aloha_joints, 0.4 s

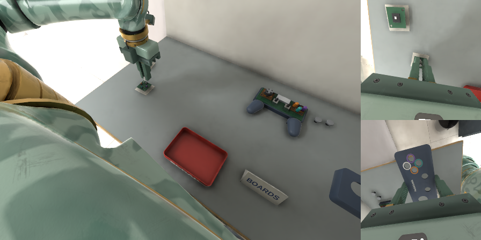R joints 117 54 -95 131 -113 109 -54, 385 -205 106, -1 1 -100, -100 -8 1, 65. L joints 110 90 -99 129 125 -109 83, 362 395 48, 1 0 -100, 16 -99 0, 9. Torso joints 258. Base. Head 42 58. Camera 151 46 397, 39 35 -85, 67 -74 0
[1.918, 1.570, -1.724, 2.250, 2.180, -1.903, 1.449, 0.08, 2.044, 0.950, -1.666, 2.280, -1.964, 1.898, -0.942, 0.59, 0.258, 0.000, 0.000, 0.000, 0.740, 1.017]

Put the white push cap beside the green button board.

[1.900, 1.564, -1.736, 2.249, 2.150, -1.883, 1.452, 0.07, 2.044, 0.950, -1.666, 2.280, -1.964, 1.898, -0.942, 0.50, 0.258, 0.000, 0.000, 0.000, 0.739, 1.017]
